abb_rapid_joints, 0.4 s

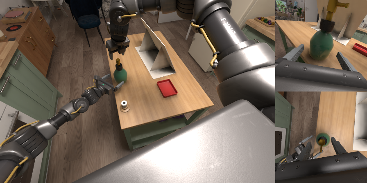R joints 107 17 -116 81 -59 1 -34, 678 -151 221, 36 6 -93, 18 -98 0, 66. L joints 48 10 -80 66 1 2 -129, 649 -105 62, 52 -82 -22, -84 -54 0, 110. Torso joints 826. Base. Head -24 55. Camera 117 -30 651, 53 -24 -82, -41 -91 0
T_ROB_R: MoveAbsJ [106.8,16.9,-115.8,81.5,-59.2,1.1,-34.0], vmax, fine, tool0;
T_ROB_R: g_MoveTo 65.6;
T_ROB_L: MoveAbsJ [48.3,10.4,-79.7,65.5,1.2,2.1,-128.6], vmax, fine, tool0;
T_ROB_L: g_MoveTo 110.0;
Set_torso [826.0];
Set_base [0.0,0.0,0.0];
Set_head [-24.2,54.7];

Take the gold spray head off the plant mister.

T_ROB_R: MoveAbsJ [103.4,16.8,-116.6,80.7,-57.0,-1.4,-34.7], vmax, fine, tool0;
T_ROB_R: g_MoveTo 54.4;
T_ROB_L: MoveAbsJ [50.4,-1.4,-79.9,45.2,1.3,10.3,-128.5], vmax, fine, tool0;
